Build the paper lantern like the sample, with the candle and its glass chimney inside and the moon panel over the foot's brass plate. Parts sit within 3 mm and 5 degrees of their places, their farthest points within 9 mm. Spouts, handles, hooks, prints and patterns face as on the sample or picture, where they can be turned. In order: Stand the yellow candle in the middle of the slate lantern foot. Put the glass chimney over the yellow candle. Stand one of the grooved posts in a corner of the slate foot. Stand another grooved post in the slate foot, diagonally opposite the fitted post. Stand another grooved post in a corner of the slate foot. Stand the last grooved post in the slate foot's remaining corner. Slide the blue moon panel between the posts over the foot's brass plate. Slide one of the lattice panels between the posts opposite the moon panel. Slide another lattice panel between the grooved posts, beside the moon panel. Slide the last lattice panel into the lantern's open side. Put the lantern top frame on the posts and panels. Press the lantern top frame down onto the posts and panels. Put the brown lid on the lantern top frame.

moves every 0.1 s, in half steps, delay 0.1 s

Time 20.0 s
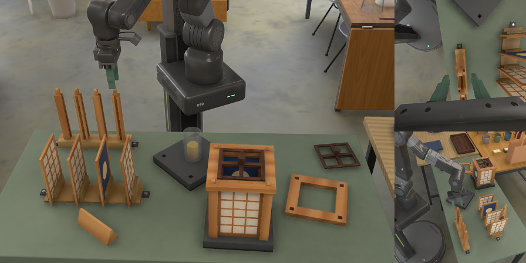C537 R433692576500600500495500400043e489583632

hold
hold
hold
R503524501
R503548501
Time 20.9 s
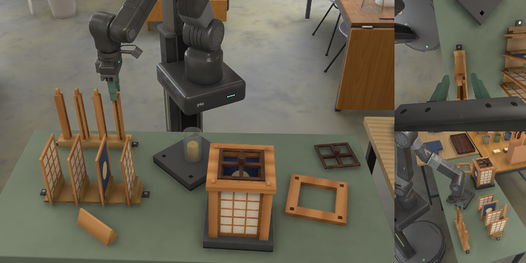C537 R433704576500600500495500400043e485586625

R503560501500500500460
R503524501498500501460
R503504503498500501460
R501500502500500500478
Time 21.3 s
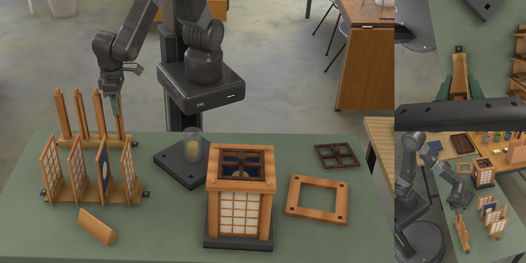C537 R433717576500600500495500400022e480589618

hold
hold
hold
hold
R501478502
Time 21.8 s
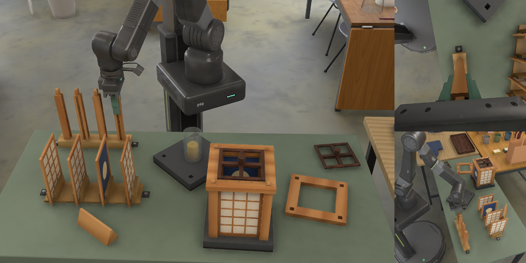C537 R433717576501600500495500400022e480590617

R505458502501502502500
R520448508500508500500
R540452511500516500500
R567468517500520500500
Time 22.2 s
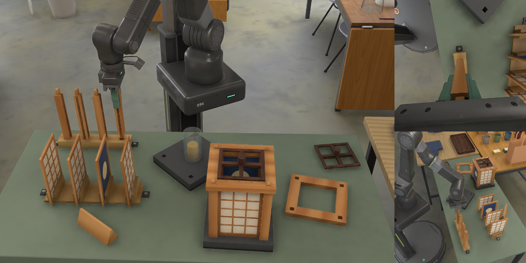C537 R435710577500600500492500400022e483587623

R590486521500522500500
R600496518500522500500
R601498511499522498500
R601496503499522498500
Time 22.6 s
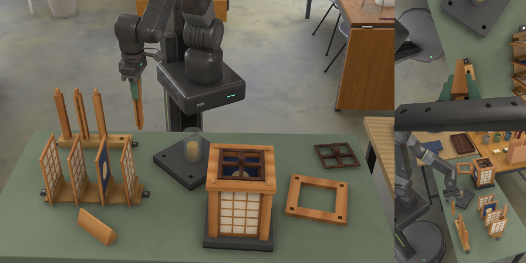C537 R453706580499600500476500403022e494582632

R601496496499522498500
R601498486499522498500
R600498477499522498500
R597496468499522498500
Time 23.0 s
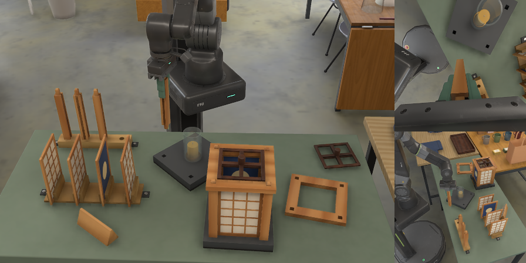C537 R474705580500600500460499408022e502581639

R594496459499522498500
R588498448499522498500
R583498441499522498500
R579498434499522498500
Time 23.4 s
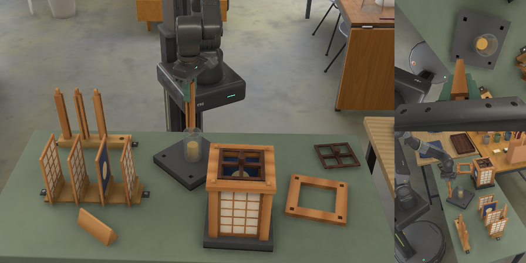C537 R495705572500600499445499416022e506581637

R575496431499522498500
R570498427499522498500
R560502430499520498500
R542514445499518498500
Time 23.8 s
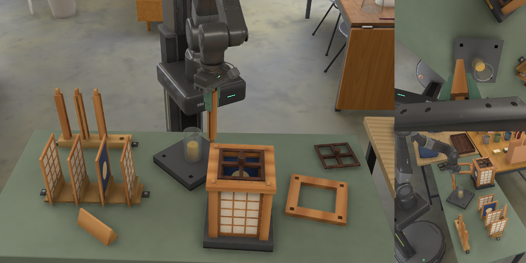C537 R511704557500600500432500427022e512584626

R524522466500514500500
R510516486
hold
hold
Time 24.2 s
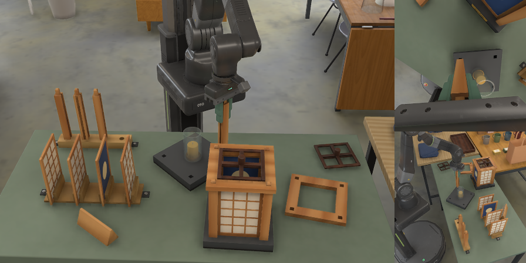C537 R518708548500600500425500434022e516587617

hold
hold
hold
R497498503
hold
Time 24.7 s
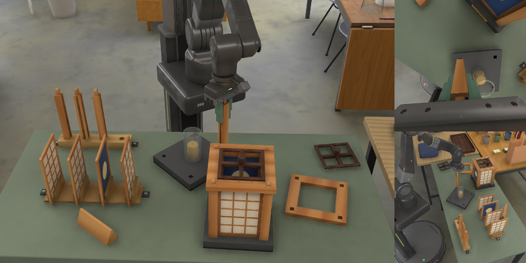C537 R517708549500600500425500434022e516587617

hold
hold
R501508502
R501518502
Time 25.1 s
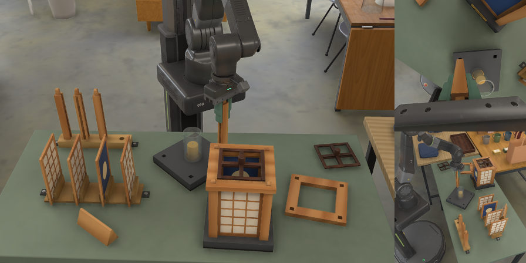C537 R517708549500600500425500434022e515587618

R501520502
R501520502
R501524502
R499528503
